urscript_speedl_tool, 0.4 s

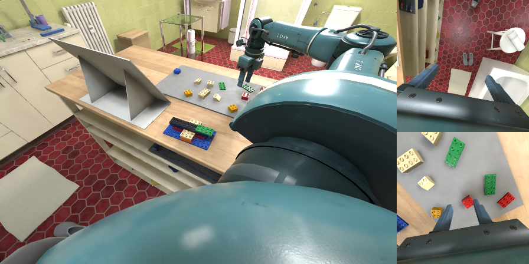R 206 368 616, -4 100 3, 74 0 67, 48. L -592 145 134, 0 100 0, -46 0 -89, 110. Base. Head -48 49. Camera 462, 0 76 65, 100 0 0

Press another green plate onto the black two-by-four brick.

speedl(in_tool([0.034, 0.186, 0.065, -0.01, -0.09, 0.25]), a=5) # right
rq_move(144) # right
speedl(in_tool([0.000, 0.000, 0.000, 0.00, 0.00, 0.00]), a=5) # left
rq_move(0) # left
set_base([0.000, 0.000, 0.000])
set_head([0.00, 0.00])
